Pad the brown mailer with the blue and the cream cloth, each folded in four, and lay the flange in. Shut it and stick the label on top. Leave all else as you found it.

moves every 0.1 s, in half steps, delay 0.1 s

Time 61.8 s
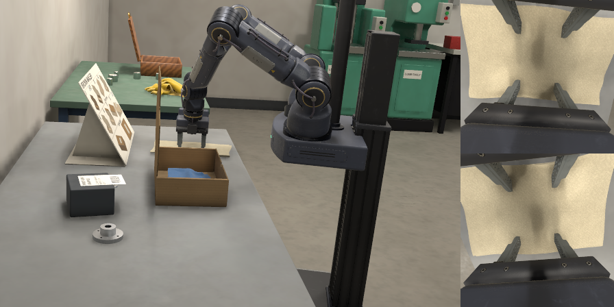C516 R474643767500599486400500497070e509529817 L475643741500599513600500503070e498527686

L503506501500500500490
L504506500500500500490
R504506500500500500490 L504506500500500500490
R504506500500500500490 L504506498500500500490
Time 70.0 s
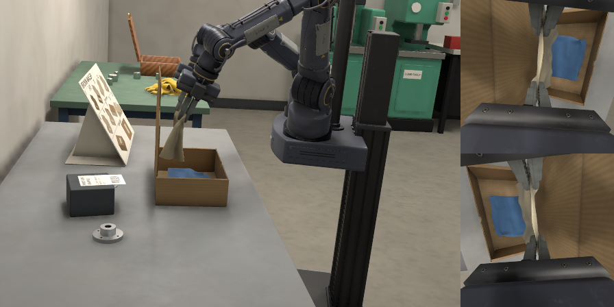C516 R468589663466592482408463487004e526534743 L472589637462592509592537513004e558496657

hold
hold
hold
R504498503 L502498504
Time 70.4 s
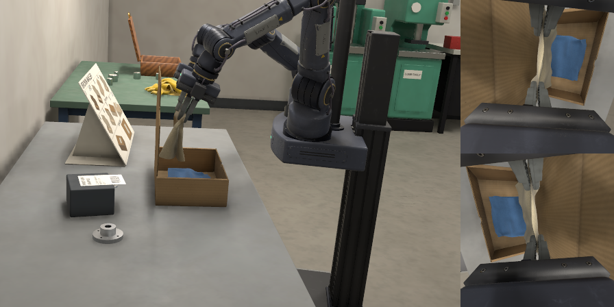C516 R468589663466592481408463487004e526534743 L472589637462592508592537513004e558496657

R505498504 L503498505
hold
hold
hold
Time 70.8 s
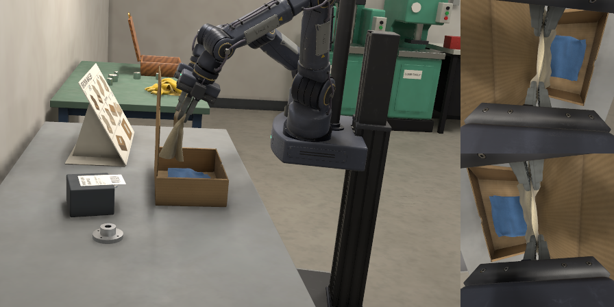C516 R468589663466592481408463487004e526533743 L472589637462592508592537513004e558496657

hold
R496508502499500503500 L496506502499500503500
R487518502498500505500 L487516502500500504500
R474534502498500510500 L474534502500500509500
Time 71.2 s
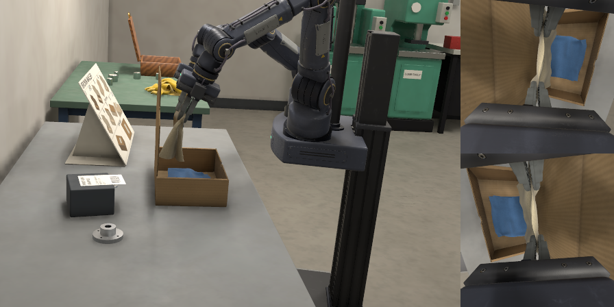C516 R468591663465592481408462487004e525534744 L471591637461592508592538513004e557497656

R465546502499500512500 L463546503499500512500
R467558501499500512500 L466556504498500510500
R475560504497500508500 L475558504497500508500
R491558505499500503500 L493558504499500503500
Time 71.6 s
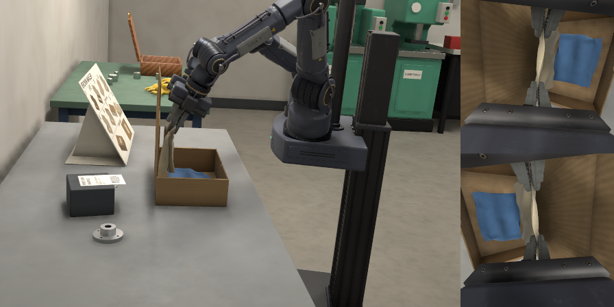C516 R461601663458589480411455487004e523539743 L464601637455589508589544513004e551503649

R509558504501500497500 L509558504501500497500
R527556504501500493500 L525554505501500493500
R538552508502500490500 L537550506500500491500
R545548509501500488500 L545548509501500488500
